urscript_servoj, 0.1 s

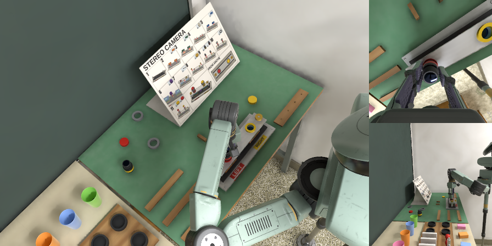R joints -55 100 64 133 64 101 146, 528 -75 927, 0 0 -100, -76 -66 0, 36. Torso joints 589. Base. Camera 323 447 2007, 30 -45 -84, -91 -40 -11
servoj([-0.9556, 1.7512, 1.1129, 2.3185, 1.1200, 1.7691, 2.5472])
rq_move(179)
set_torso([0.589])
set_base([0.000, 0.000, 0.0000])

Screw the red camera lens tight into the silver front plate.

rq_move(147)
